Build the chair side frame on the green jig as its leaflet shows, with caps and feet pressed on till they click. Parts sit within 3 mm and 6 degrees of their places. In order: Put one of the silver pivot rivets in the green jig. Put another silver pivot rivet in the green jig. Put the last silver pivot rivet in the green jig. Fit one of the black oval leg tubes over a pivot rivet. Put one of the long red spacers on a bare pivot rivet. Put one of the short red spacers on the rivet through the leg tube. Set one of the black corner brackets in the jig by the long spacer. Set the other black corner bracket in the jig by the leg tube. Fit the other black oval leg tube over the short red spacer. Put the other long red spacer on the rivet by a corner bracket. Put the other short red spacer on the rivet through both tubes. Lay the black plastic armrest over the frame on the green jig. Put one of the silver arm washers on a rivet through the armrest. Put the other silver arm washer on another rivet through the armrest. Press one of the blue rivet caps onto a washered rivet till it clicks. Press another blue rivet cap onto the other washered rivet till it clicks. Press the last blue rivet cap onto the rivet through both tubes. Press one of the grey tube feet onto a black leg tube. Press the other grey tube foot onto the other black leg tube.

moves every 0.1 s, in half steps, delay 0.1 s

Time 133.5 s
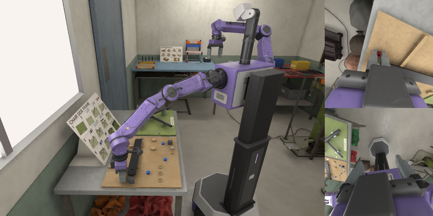C525 R597564614500600500589500546094e681520618 L454674422500600500484500599013e507586479

L506420540
L513416573
L522426604500500500500
L525446630
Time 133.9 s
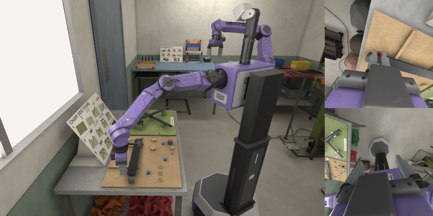C525 R597564614500600500589500546094e681520618 L455662428499600500484500599013e501570492

L529464641e490402623
L530480647
L530488649
L528490649
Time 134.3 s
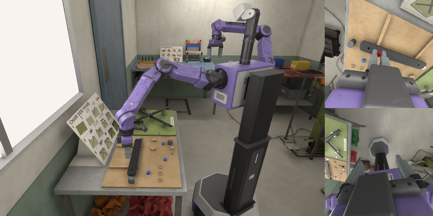C525 R597564614500600500589500546094e681520618 L459656450499600499484501599013e500555511

L528490649
L528490649
L530490649e535454600
L530492649e539460599
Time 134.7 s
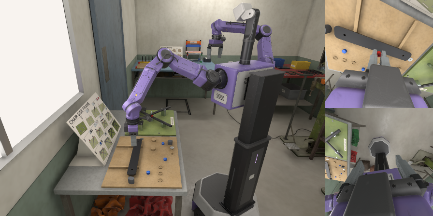C525 R597564614500600500589500546094e681520618 L463655473499600499484501599013e504546527

L528492649e545464598
L528492649e550468594
L528490647e556470589
L528490647e559474586
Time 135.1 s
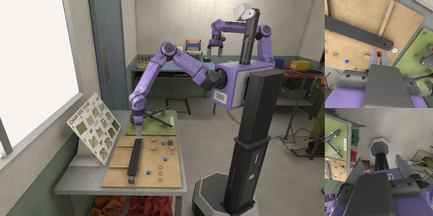C525 R597564614500600500589500546094e681520618 L467653496499600499484501599013e512540543

L528490647e563478582
L528490647e566482579
L528490647e570486575
L528490647e571490570
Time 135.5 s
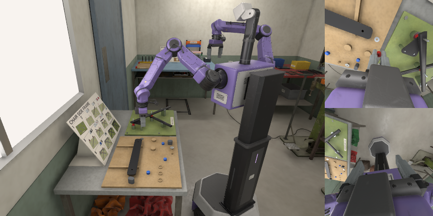C525 R597564614500600500589500546094e681520618 L472652519500600499484501599013e522537556

L528490647e573496566
L528490647e572500562
L528490645e571504558
L527492642e568506552
